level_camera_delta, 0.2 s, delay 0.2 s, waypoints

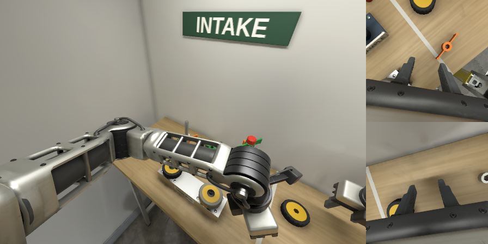R 437 436 170, 20 95 25, 78 0 -63, 46. L 171 395 138, 34 94 1, 1 0 -100, 50. Base. Camera 1340, 0 61 80, 100 0 0

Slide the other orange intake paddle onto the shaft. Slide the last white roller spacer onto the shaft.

R580510430500506499500 L550540450500528499500 B500500500
